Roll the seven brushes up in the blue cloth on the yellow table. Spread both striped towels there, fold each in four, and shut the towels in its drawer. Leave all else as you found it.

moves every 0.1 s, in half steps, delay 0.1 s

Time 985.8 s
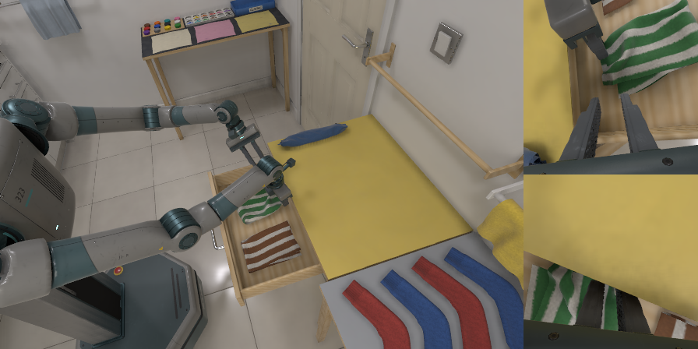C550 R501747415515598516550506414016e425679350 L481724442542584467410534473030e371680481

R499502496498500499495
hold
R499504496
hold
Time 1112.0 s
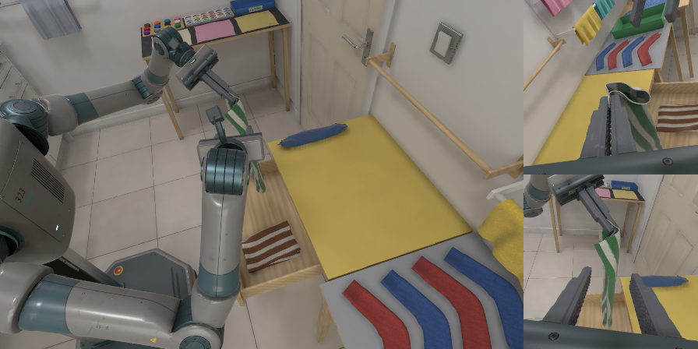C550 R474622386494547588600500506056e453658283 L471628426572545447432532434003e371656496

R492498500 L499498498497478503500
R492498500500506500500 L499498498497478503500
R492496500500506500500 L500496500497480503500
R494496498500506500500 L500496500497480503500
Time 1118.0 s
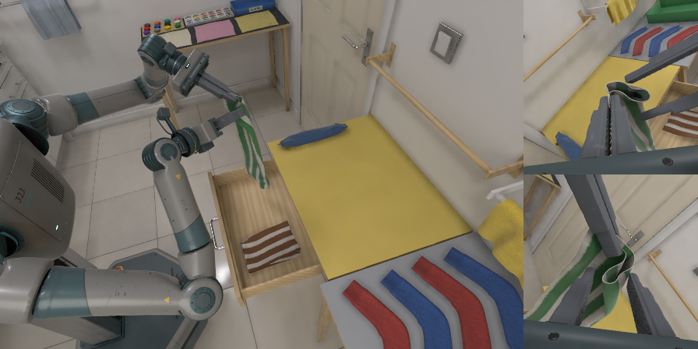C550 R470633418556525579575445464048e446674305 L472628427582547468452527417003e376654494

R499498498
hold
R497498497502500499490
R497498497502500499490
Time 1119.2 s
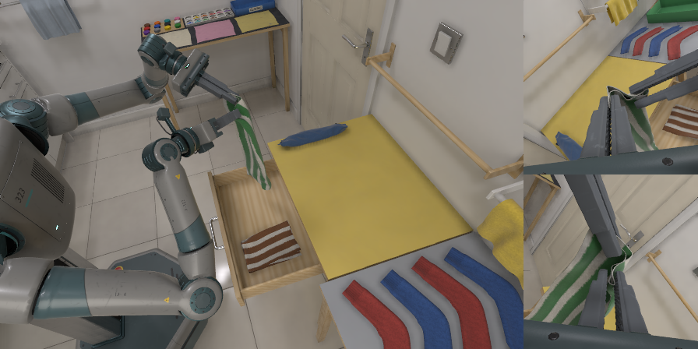C550 R470633418556524579575445464012e446674305 L472628427582547468452527417003e376654494

R499498498500500500495
hold
hold
hold
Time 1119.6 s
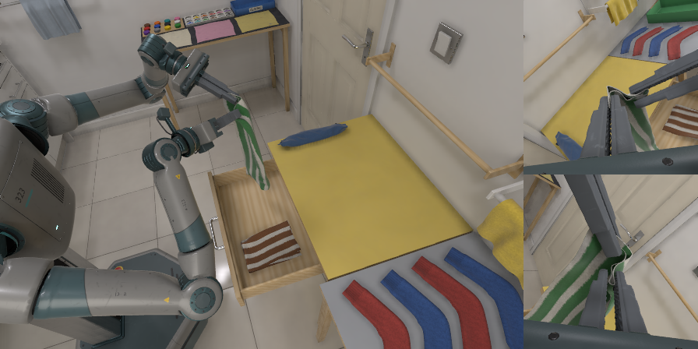C550 R471633418556524579575445464011e446674305 L472628427582547468452527417003e376654494

hold
hold
hold
hold
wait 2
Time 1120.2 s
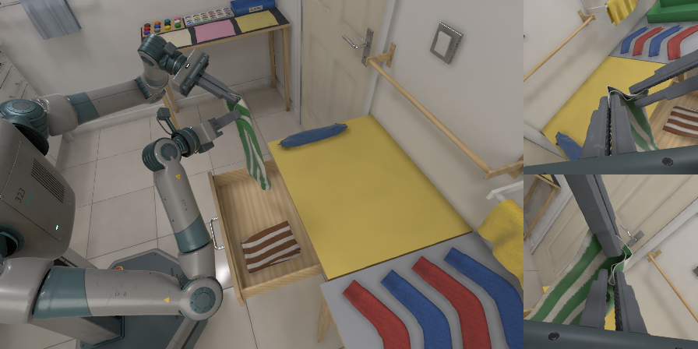C550 R471633418556524579575445464011e446674305 L472628427582547468452527417003e376654494

hold
hold
hold
hold
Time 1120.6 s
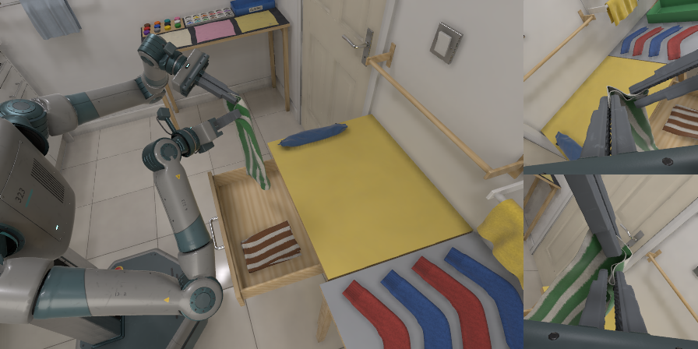C550 R471633418556524579575445464011e446674305 L472628427582547468452527417003e376654494

hold
hold
hold
R499498496499496502500 L499500496498504501500
R502498492498492506500 L502500494497508503500
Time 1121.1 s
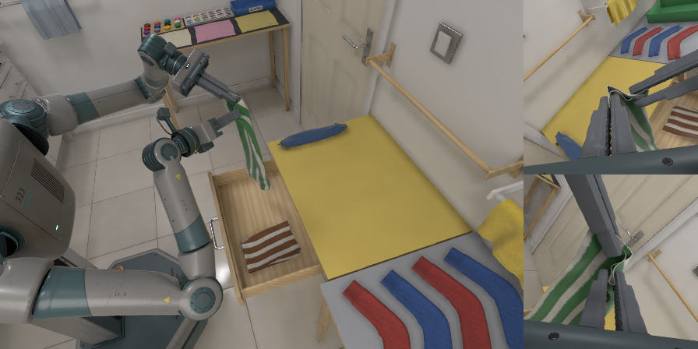C550 R470633418556525579575445464011e446674304 L472628427582547468452527417003e376654494

R505498489497488510500 L502504492496512505500
R508500488496486513500 L503504490498516506500
R510500486495484515500 L505506489498518506500
R511500484495482517500 L505506489498520508500
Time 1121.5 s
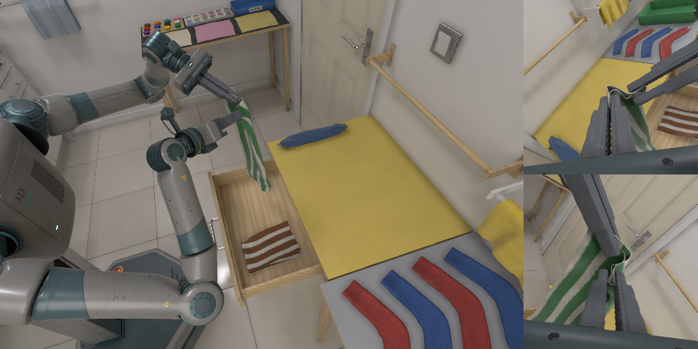C550 R472633417550529582580448469011e447673302 L472629426579549462446525420003e375654494

R511500483494480519500 L505506489498522508500
R512500481494478521500 L506506487495524509500
R514500479494478521500 L508508488495526509500
R514500479491476522500 L508508488495528511500
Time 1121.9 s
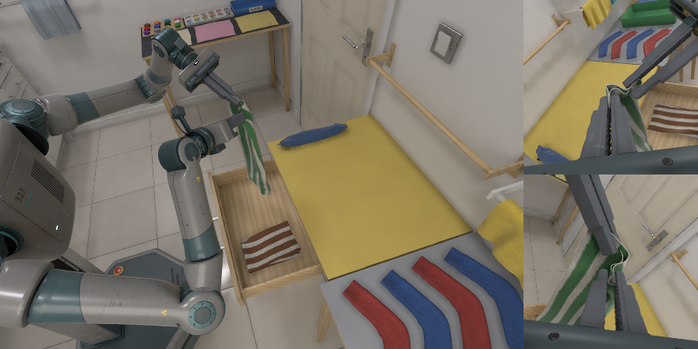C550 R474634415538536585587456480011e450668296 L473630424571551452436521426003e376654493

R514500479491476522500 L508510488497528510500
R514500479493474525500 L508510486497530512500
R515500477493474525500 L508510486497530512500
R517500478493474525500 L508510486495530511500
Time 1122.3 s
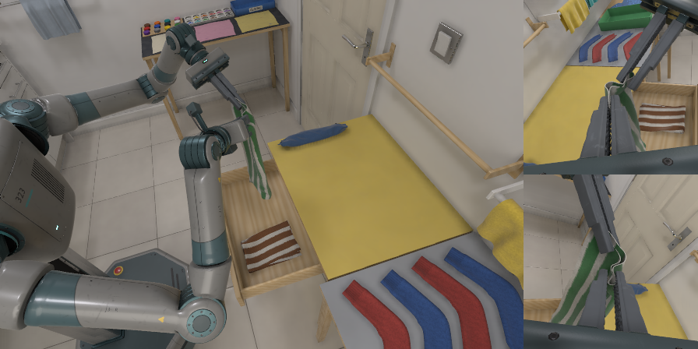C550 R476634412522544587594466493011e452663292 L475632423560554441424515437003e379653492

R517498478493474523500 L508510486495528511500
R514500479493476523500 L508510486495528509500
R514500479493476523500 L506508487497528510500
R514500481493478523500 L506508487497526510500
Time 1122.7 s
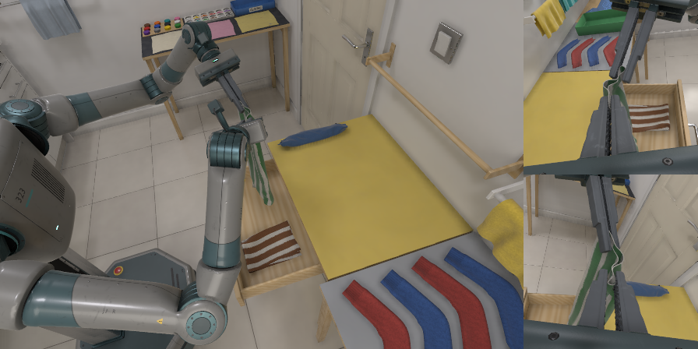C550 R479635409504549587597479508011e454658290 L477634421547555431414509449003e384652489

R511498483492478521500 L506508487497524510500
R511500483492480519500 L507508490497522510500
R509498484493482517500 L507506490498522508500
R508500486495484515500 L505506491498520508500
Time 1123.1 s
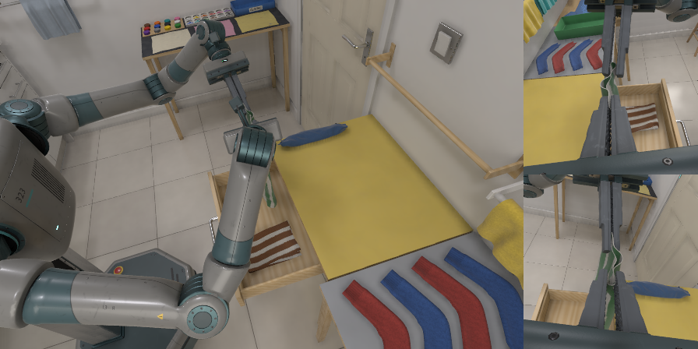C550 R482635406488552585598491520011e456654292 L478635419534556424408503461003e389650485

R508500488496486513500 L503504490498518506500
R507498490497488512500 L502504492499514504500
hold
R502498494499494504500 L499500496499506502500
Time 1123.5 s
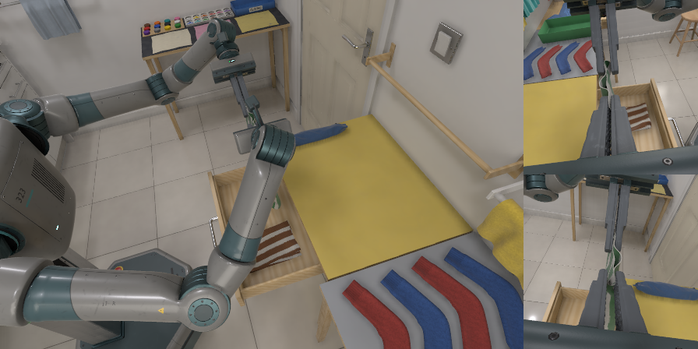C550 R483635404477553582596499528011e457650295 L479637418525556421404500471003e394648481

R499498498
hold
R496498499500500500500
hold
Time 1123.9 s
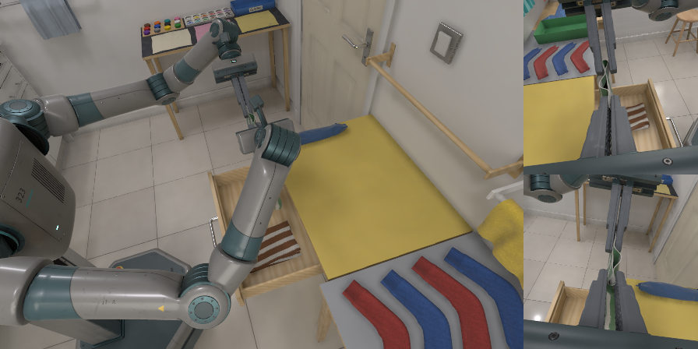C550 R484635404475553581596500529011e457650296 L479637418523556420404499472003e394647480

hold
R499498498
hold
hold
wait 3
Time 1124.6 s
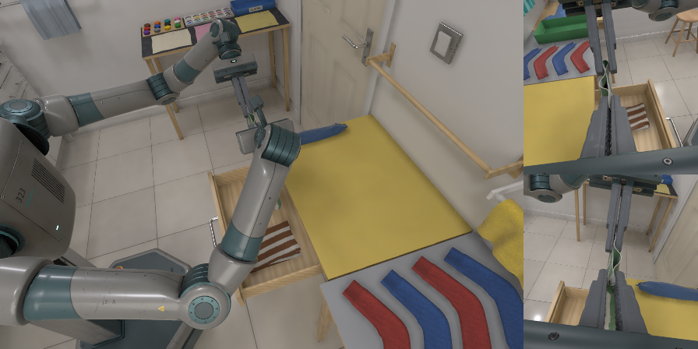C550 R484635404476553581596500529011e457650296 L479637418523556420404499472003e394647480

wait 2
R500500500 L499500502504500501500
R506502502 L505500504508500500500
R513506506502500501500 L512502508510500501500
R519510508 L518506510512500501500
R524516509 L524512511512500503500
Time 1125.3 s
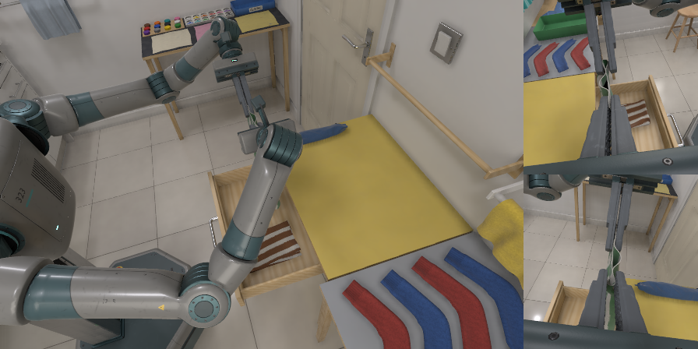C550 R485636405475552582596500529011e457650296 L481637419523559422404500472003e395646480

R530520511502502501500 L530516511512500503500
R535524510504502501500 L534518512512498503500
R535526510 L535522515512498501500
R535530510 L534526512
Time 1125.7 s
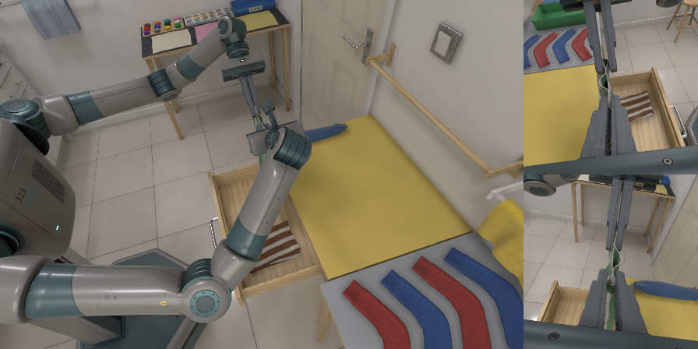C550 R490639407475551582596500529011e457650299 L486640421522563426404500471003e398642478

R535532510 L534528512
R533534508 L533532510
R531534507 L531532509
R525532505 L525532507
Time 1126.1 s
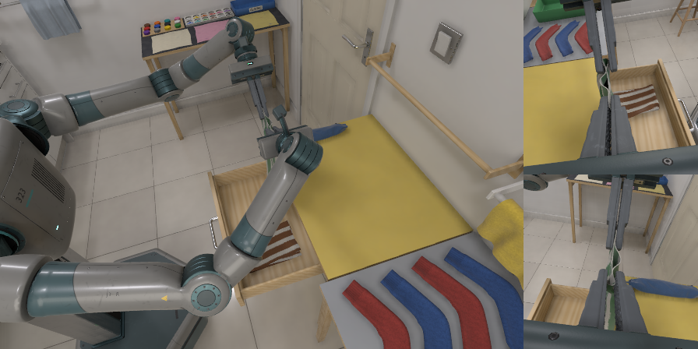C550 R495644409475550583596500529011e456651302 L491644423522565428404500471003e401640475

R520528504 L519530506
R512526501 L512528503
R508524500 L508526502
R502526499 L502524501
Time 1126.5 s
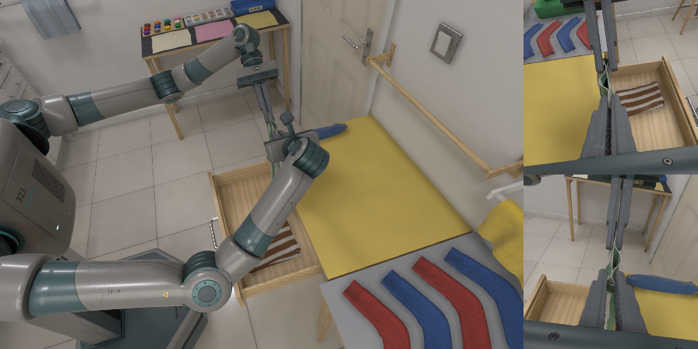C550 R499649410475550583596500528011e456651304 L495649424522566428404500471003e402641473

R501526498 L500524500
R495526496 L494524498
R489526495 L488526497
R478524491 L477524493
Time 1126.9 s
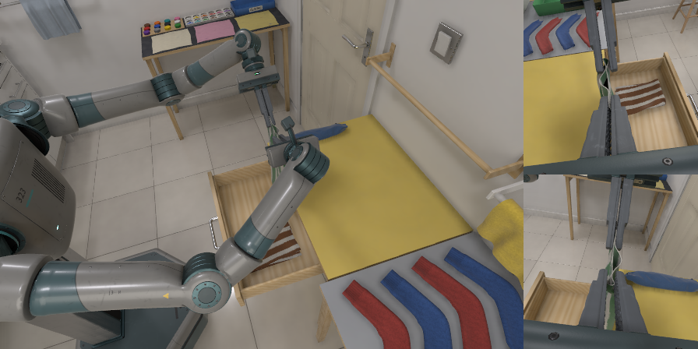C550 R499654410476550583596500528011e455653304 L495654424522566428404501471003e402644473

R467522490 L467522490
R456520487 L455518489
R450516485 L450518485
R445514482499498498500 L444516484501502498500
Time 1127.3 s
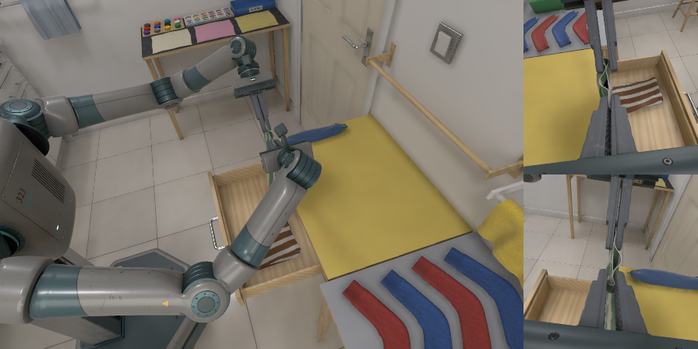C550 R494658408476551583596500528011e454658301 L490657423523566428404501471003e398649475

R443514481499498496500 L442516483503502497500
R439514480498498493500 L439514482504502495500
R437516479498498493500 L437516481504502495500
R437520481496498493500 L437520481504500495500e454534528
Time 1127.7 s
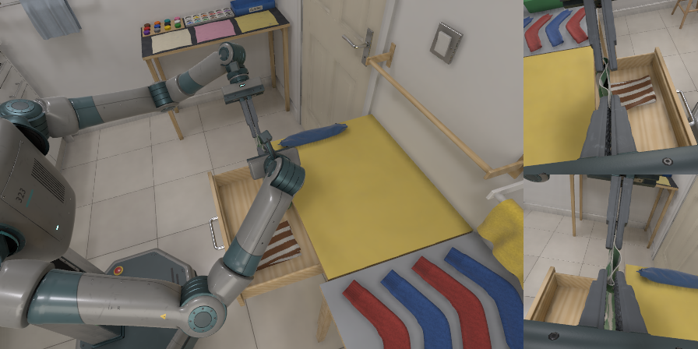C550 R486660406477552582596498528011e451664295 L482660420524566429404503471003e392655479

R439524482496500493500 L439524482504500493500
R441534482496500493500 L439534482506500493500
R441544482496500493500 L441544482506502493500
R441558480496500493500 L441556482506502493500
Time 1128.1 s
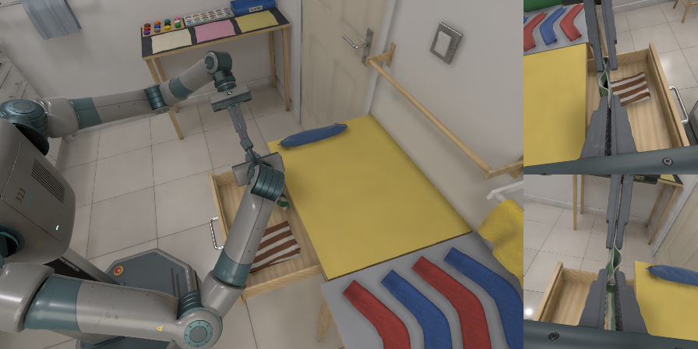C550 R477664403480554581596494528011e449670289 L472665417527567431405508471003e384660484

R441568480496498493500 L442566483504502493500
R439574480497500491500 L438574484504500493500
R437578481497500491500 L437578481504500493500
R433580480497500491500 L433582480506500493500
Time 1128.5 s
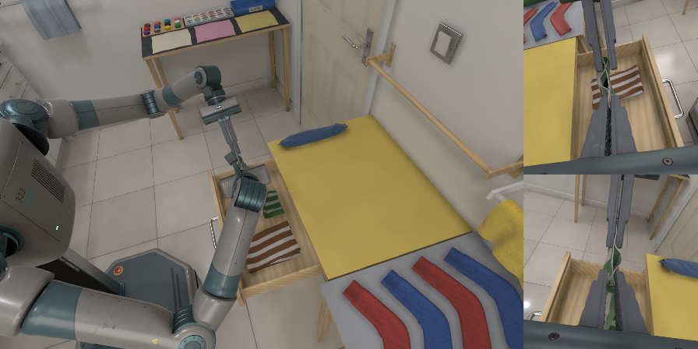C550 R468675400482557580595490528011e444677283 L464675415529568433405512471003e375668487

R431582480496500493500 L431584480506500493500
R432584478496500493500 L431584480504500493500
R433584478496500493500 L433584480504500493500
R435580479496500493500 L436578483504500493500
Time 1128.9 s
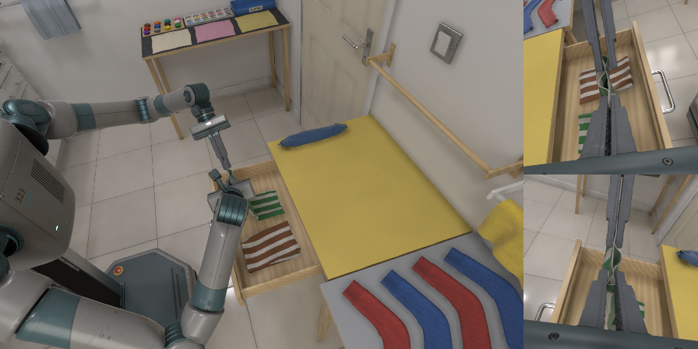C550 R458688397485559579595486528011e436686276 L453688412532569435406516471003e364676489

R441572480496500493500 L441572482506500493500
R451560483496500493500 L450560485506500493500
R460550486497500491500 L460550488506500493500
R470538489497500491500 L469538491506500493500
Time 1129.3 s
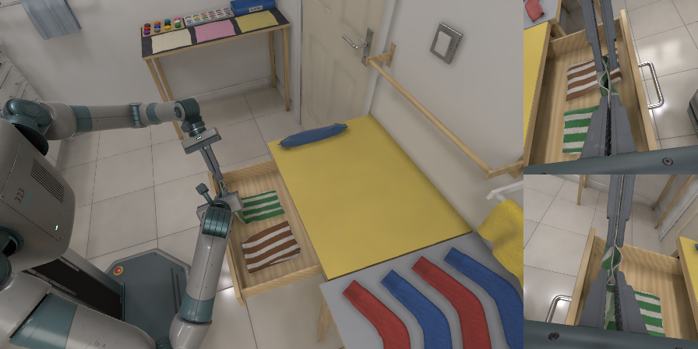C550 R449699395488561578594483528011e429692270 L445699409535569437406520471003e353682490

R478528491496500493500 L477528493504500493500
R485514494497500495500 L486516498504500495500
hold
hold
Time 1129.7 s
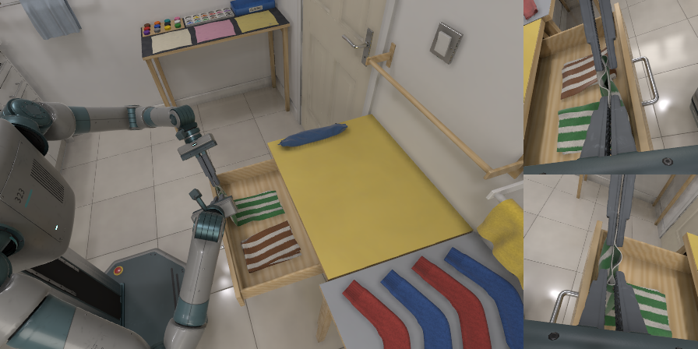C550 R446704394491563577594480528011e426695268 L441704408537569438407524472003e347685490

hold
L498498499
hold
hold
hold
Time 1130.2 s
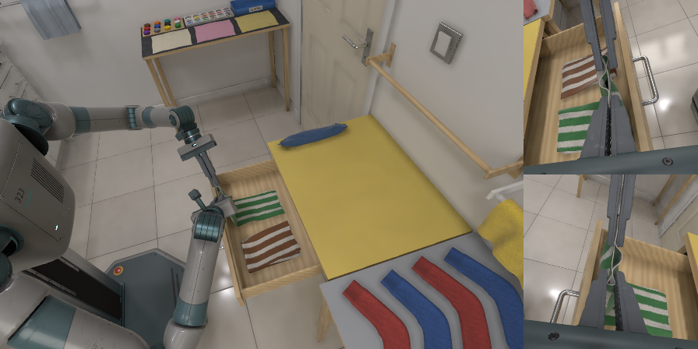C550 R446704394491563577594480528011e426695268 L441704408537569438407524472003e347685490

R510498501498508506500 L508498502502500501500
R520500504499516512500 L517500505504500499500
R527500506499522518500 L527502508
R529502507498524520500 L531504507507498498500
R536504506498526522500 L535506508
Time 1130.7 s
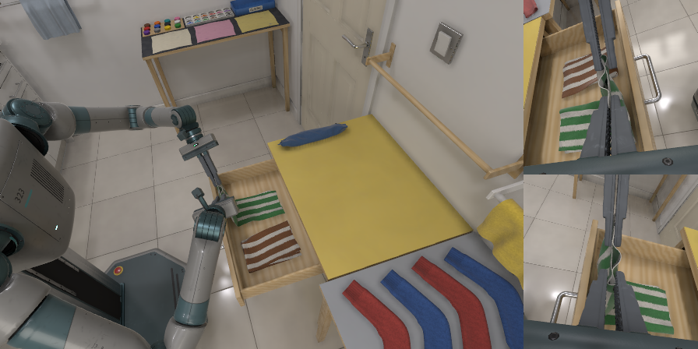C550 R448704394492563577597486521011e426696270 L444705409537570439407525472003e350684489

R541504508498526522500 L541506510507498498500
R545508509498526522500 L545508511
R547510512498526520500 L547512512506498500500
R547514512498526520500 L545516511504498499500
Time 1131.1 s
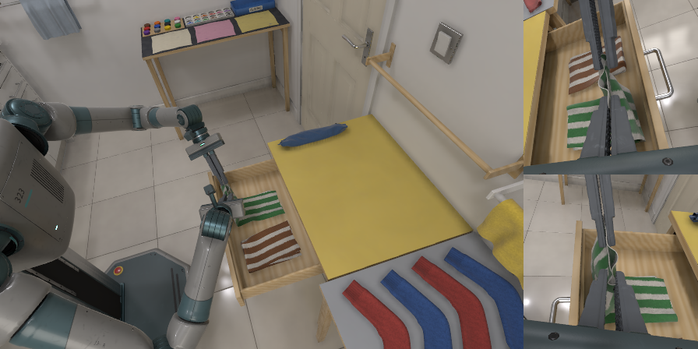C550 R454705396495563578600497509011e426696272 L450706410538572441408526472003e353684488

R547514512500526521500 L545516511507498498500
R545516509500526523500 L545518511
R543518511500526523500 L543520511507498498500
R543520509498526522500 L543522511
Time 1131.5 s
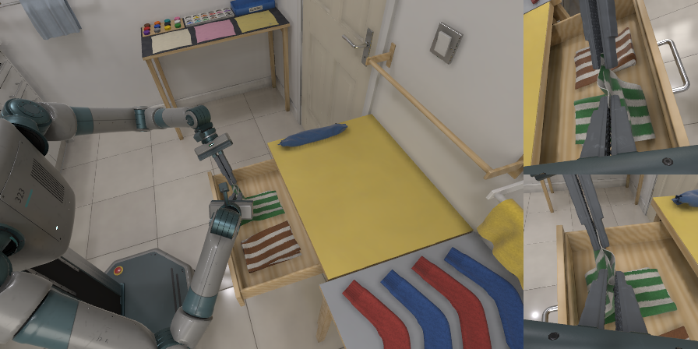C550 R461708398498563578600509495011e426697276 L457709412538573443408527472003e358684486

R541522510498526520500 L541524510505498497500
R541522510498526520500 L539524509505498497500
R541524510498526520500 L539524509505498497500
R539524509498526520500 L539524509507498498500
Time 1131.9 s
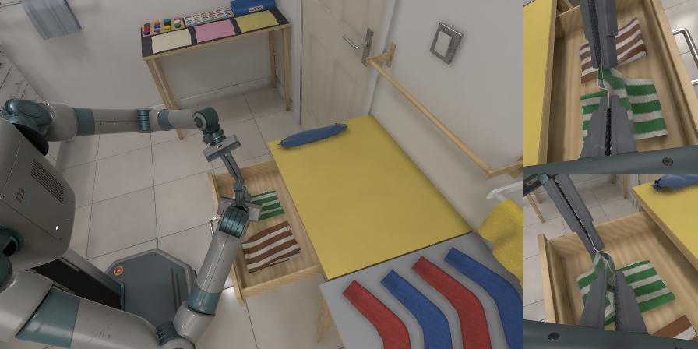C550 R468711400501564577596520482011e426698280 L464713414539574445408528473003e362685483

R539526509498526522500 L539526509
R539526508498526522500 L537528509507498498500
R538528507500526523500 L535530508
R537528509500526521500 L535530508507498498500
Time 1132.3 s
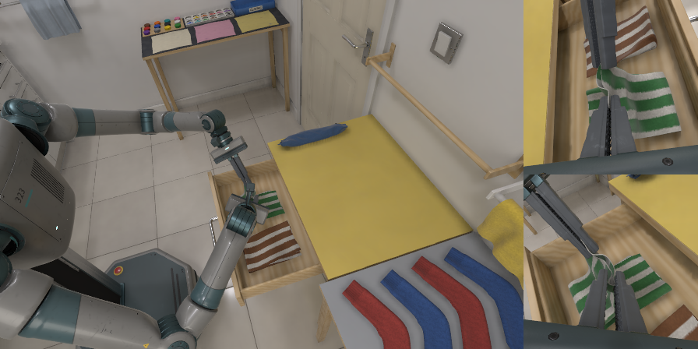C550 R475716401504565576590531468011e426699284 L470717415540575448408530473003e366685481

R537530509498526520500 L535530508
R537532509498526520500 L535532508507498498500
R535532508498526520500 L533532508
R533534508498526522500 L533534508505498497500
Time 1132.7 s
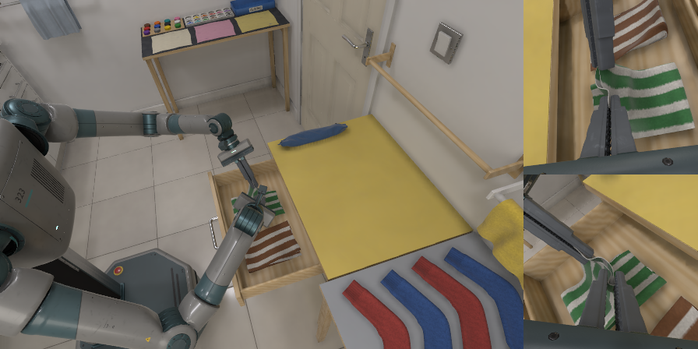C550 R481721403506566575580541457011e426699288 L476722417541576450409531473003e369685478

R534536506498526522500 L531534507504498499500
R531534507498526522500 L529536507507498498500
R528532504498526520500 L527532508
R520522504500520515500 L518522503
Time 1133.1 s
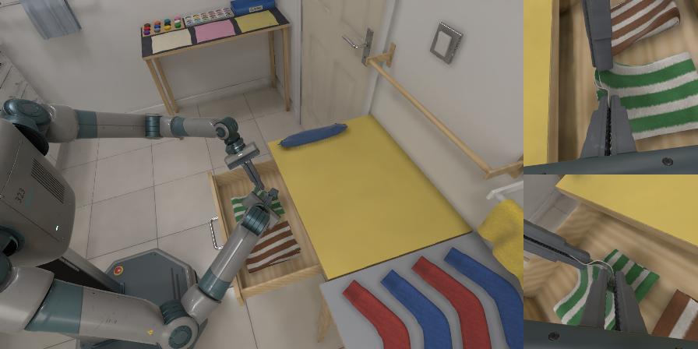C550 R486726404508568573568550446011e425700293 L481728418541577452409532473003e372686475

L510510501502498499500
hold
L500500500
hold
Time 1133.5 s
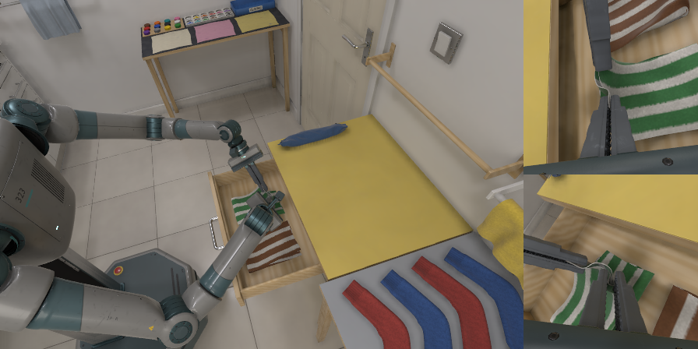C550 R489729405510569572560554440011e425700296 L483731419542578454410533473003e373687473

hold
L498498499
hold
R498496499
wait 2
R508508502500506506500 L506508502502500499500
R516520503499514512500 L513520504
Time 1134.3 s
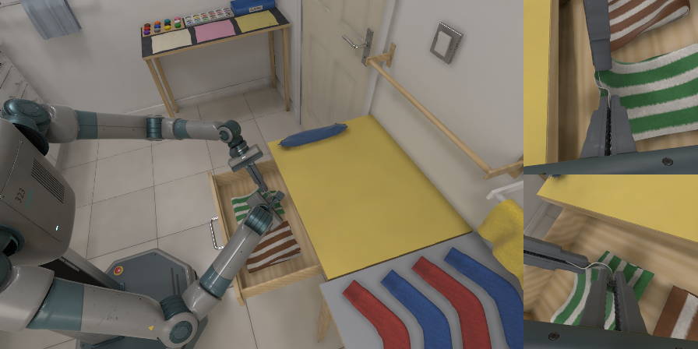C550 R489729405510569572559554440011e425700296 L483731419543578454410533473003e373687473

R522530504499522518500 L520530504504498499500
R524534505498524520500 L524534505504498499500
R524536505500518515500 L524536505
R524536505 L522536504
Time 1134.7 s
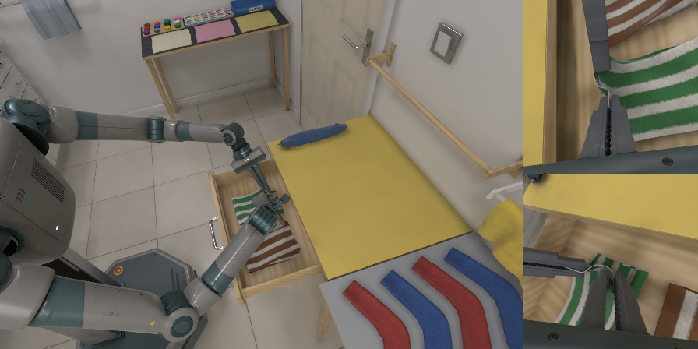C550 R492734406511570570548558434011e425700299 L486736420543578455410534473003e375687471

R522536504 L520534504502500499500
R518532503 L518532503
R514530502 L513528504
R510526501 L510524503
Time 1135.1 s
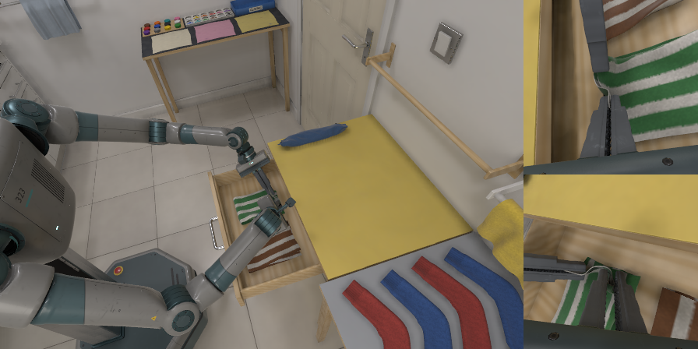C550 R496740407511570570544559433011e425700302 L490741420543579456410534473003e377688468

R506518502 L506516502
hold
L499506502
hold
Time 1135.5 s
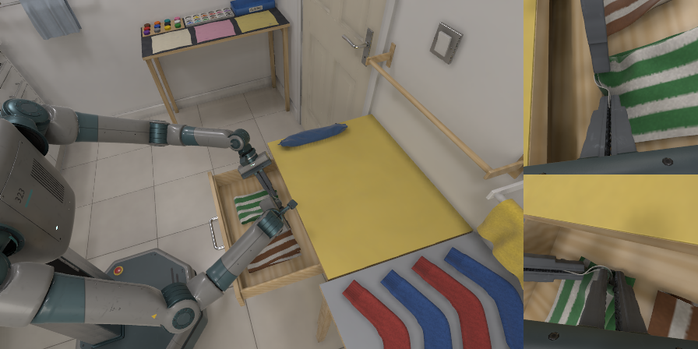C550 R497743407511570570544559433011e425700304 L491743421543578456410535473003e378688467

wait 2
R501496496 L499500498
R502494492 L498498491
R506492487 L500498487
R508494486500500500515 L500500485
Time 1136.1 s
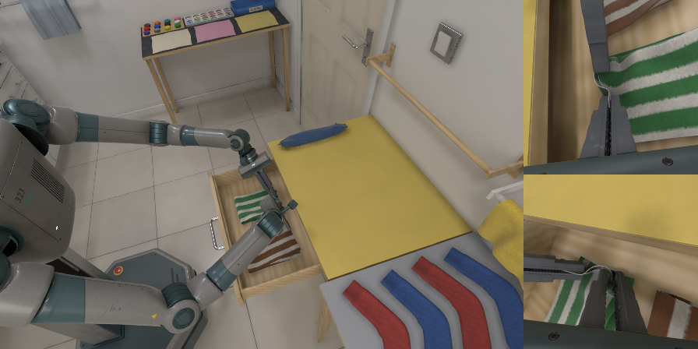C550 R497743407511571570544559433011e425699303 L491743420543579456410535473003e378689467

R508496488 L500500487
R507496492500500500496 L498500491
R504496495
R504494495
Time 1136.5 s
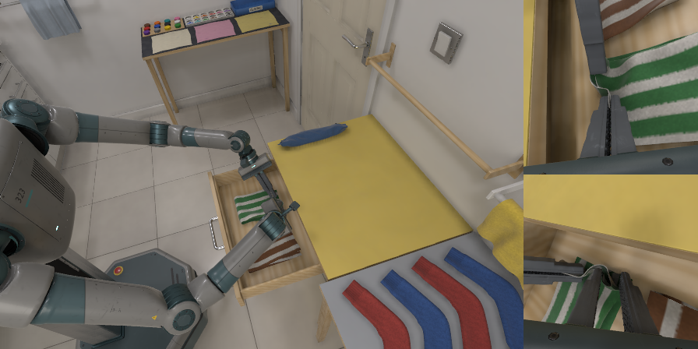C550 R499742405511571570544559433026e426699303 L491744419543579456410534473003e379689466

R506488487
R508480479500500500507
R508474473
R509472471
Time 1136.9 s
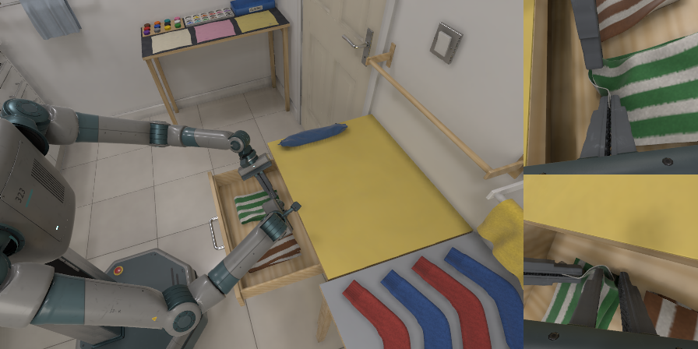C550 R500741404511571570544559433023e427699302 L491744419543579456410534473003e379689466

R507472471
R508472473
R506472473496502499500
R502470471491504495503
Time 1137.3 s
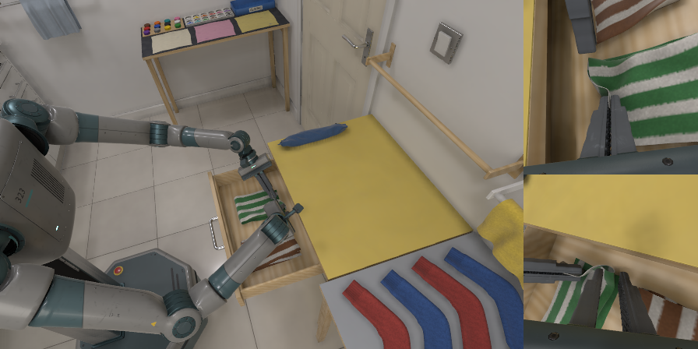C550 R501737399511571570544559433023e428698298 L491744419543579456410534473003e379689466

R494466471485506494500
R486462469482506490500
R477458464478508489500
R469456464477508487503
